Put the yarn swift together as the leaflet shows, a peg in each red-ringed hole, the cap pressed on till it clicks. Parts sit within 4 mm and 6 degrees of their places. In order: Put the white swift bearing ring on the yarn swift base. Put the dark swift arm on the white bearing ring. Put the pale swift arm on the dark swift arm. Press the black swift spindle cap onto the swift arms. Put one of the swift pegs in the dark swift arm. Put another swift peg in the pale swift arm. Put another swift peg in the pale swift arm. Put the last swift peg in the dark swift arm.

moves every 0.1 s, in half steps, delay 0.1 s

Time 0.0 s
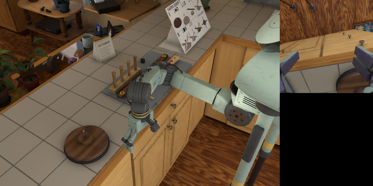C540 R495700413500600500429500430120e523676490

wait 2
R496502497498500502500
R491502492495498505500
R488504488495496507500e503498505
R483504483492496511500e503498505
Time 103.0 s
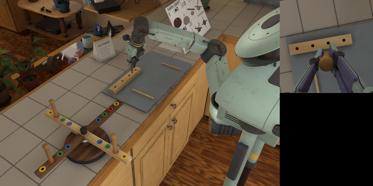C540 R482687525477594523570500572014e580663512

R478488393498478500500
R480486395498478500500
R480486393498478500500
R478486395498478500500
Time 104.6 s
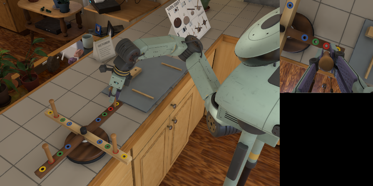C540 R465680455468595508525501597014e550653504

hold
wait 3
R487500502
R477500506
R475506506
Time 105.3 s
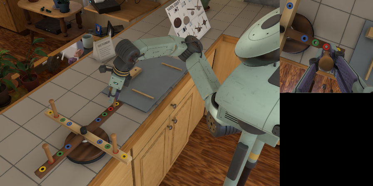C540 R464680455468595508525500597014e549653504

R483510503
R491512503
R496514501
R498516500
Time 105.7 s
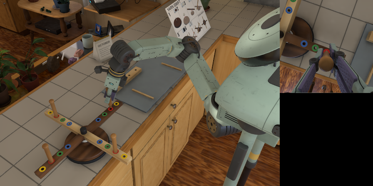C540 R461681456469595508525500597014e547653503

R500518500
R502520500
R502520500
R500516500
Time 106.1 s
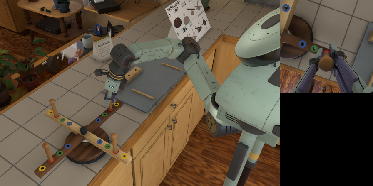C540 R460685456468595508525500597014e547655504

R498510500
hold
R500502500
hold
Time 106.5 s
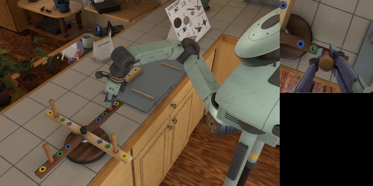C540 R460687456468595508525500597014e547656505

hold
hold
R500500500500500500519
hold
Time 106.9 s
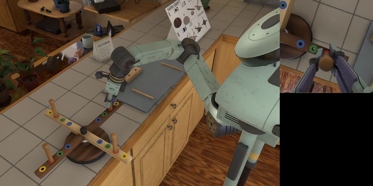C540 R460688456468595508525500597014e548656505

hold
hold
hold
hold
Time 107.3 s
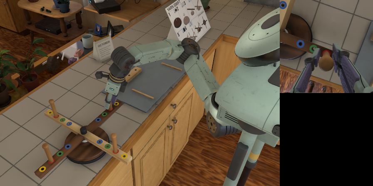C540 R460688456468595508525500597034e548656505

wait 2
R511492498
R523482494
R543470489
R558460484500500500536
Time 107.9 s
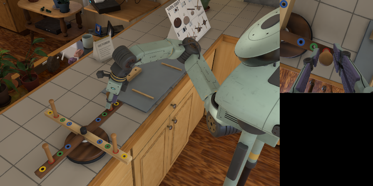C540 R463686455468595508525500597034e549655505

R566460483
R570466482e534488504
R572470480e532492504
R570472482
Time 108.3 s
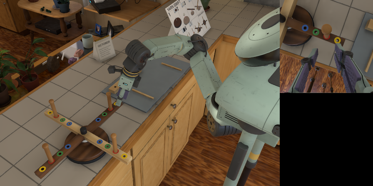C540 R476678452468594508525500597045e557652506

R557478486
R541484489
R523492494
R511496498
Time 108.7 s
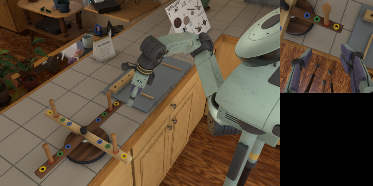C540 R488673449468594508525501597070e563650506

R504498499
hold
hold
hold
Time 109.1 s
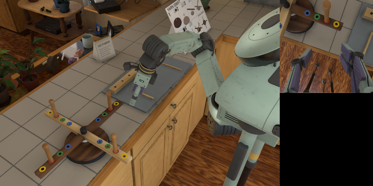C540 R489673448468594508525500597070e563650506

hold
hold
hold
hold
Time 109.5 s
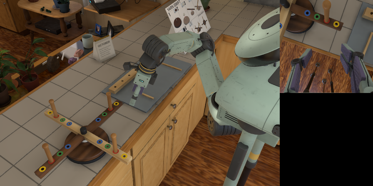C540 R489673448468595508525500597070e563650506

hold
hold
hold
hold
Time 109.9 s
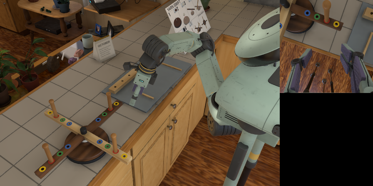C540 R489673448468595508525500597070e563650506

done
